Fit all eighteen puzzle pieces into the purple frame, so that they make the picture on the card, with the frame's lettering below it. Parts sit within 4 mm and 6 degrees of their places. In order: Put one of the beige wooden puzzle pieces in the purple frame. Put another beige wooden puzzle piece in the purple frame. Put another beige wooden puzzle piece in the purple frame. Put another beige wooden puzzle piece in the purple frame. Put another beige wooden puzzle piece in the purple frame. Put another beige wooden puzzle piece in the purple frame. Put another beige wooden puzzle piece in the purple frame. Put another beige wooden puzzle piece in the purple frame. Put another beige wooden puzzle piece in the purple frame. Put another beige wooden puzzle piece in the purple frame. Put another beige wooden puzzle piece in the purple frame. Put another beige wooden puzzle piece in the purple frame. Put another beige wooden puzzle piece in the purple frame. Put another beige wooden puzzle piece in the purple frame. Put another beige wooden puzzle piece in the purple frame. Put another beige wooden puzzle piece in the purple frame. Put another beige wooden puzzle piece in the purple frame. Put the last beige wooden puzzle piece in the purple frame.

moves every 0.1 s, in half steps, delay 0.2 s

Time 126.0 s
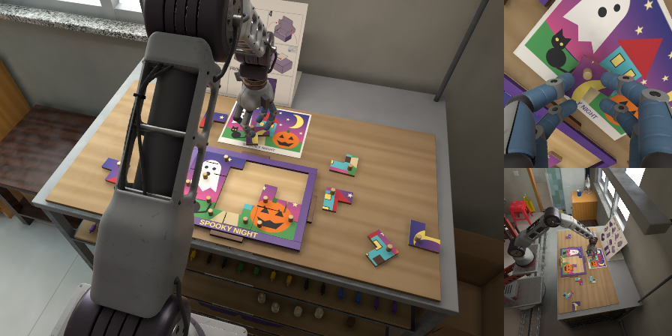C551 R501686436500600500582500557025t519479646i518521646m482520647r482479646e482564365

R500516500t500504501i500496501m500495500r500504501
Rt500504500i500496500m500495500r500504500
Rt500505500i500496500m500496500r500505500
Rt500505500i500495500m500495500r500506500
Rt500505500i500495500
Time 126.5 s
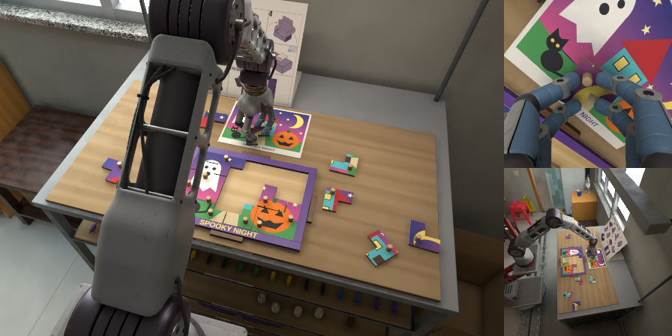C551 R501689436500600500582500557014t519485647i518516647m482514647r482485647e482566366

Rt500501500i500498500m500499500r500501500
Rt500503498i500495498m500496498r500504498
Rt500507497i500490496m500491496r500509496
Rt500509496i500487494m500488495r500512495
hold
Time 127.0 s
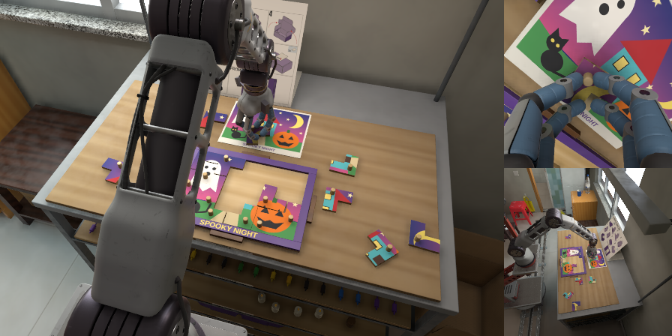C551 R501689436500600500582500557008t519488646i518513646m482508645r482491645e482565366

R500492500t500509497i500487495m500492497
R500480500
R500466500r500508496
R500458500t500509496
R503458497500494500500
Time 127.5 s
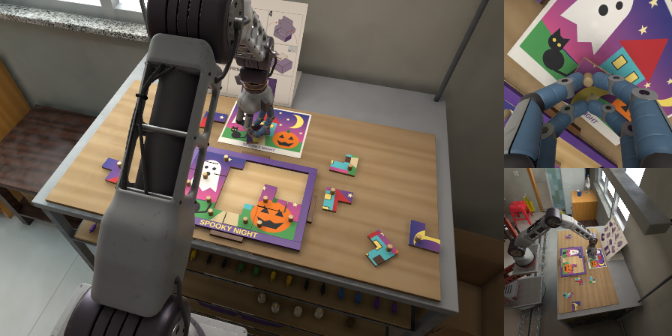C551 R501685436500600500582500557007t519489647i518512646m482505644r482494645e482564364

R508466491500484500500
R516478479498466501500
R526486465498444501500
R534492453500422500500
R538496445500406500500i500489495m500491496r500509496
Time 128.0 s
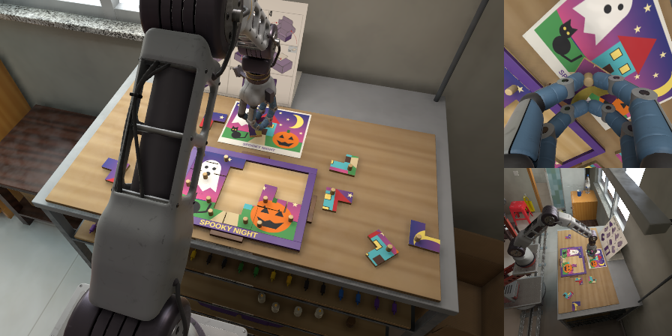C551 R503678432500600500568500574001t519492645i518509645m482505644r482494644e482558360

R538498442500396500500t500496502i500504502m500504502r500496502
R537502441499392498500
R534500441499392498500m500504502
R531500440499392498500
R531500440500392500500
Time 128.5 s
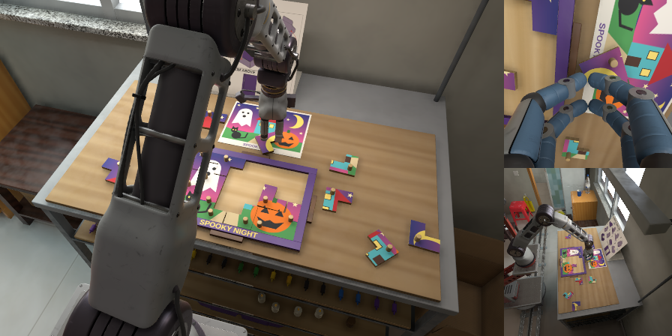C551 R513677418500600500488500599002t519491646i518509646m482509646r482491646e487552352

R527500439500392500500
R523500437499394498500
R520500434499394498500
R519500432499392498500
R519502429497392500500
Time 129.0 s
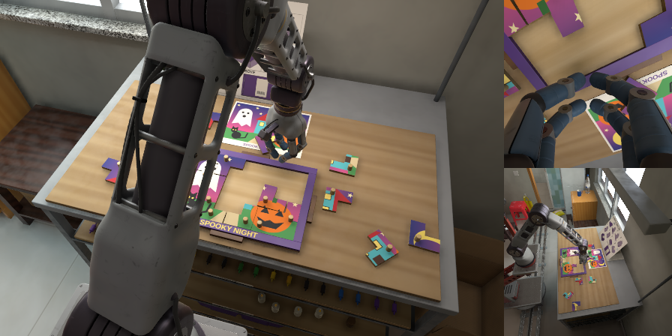C551 R519677402500600501414500551003t519490646i518510646m482509647r482490646e490547344

R516506435497400500500
R515510443500416500500
R508514457500438500500
R507514471500460500500
R503512485499478498500
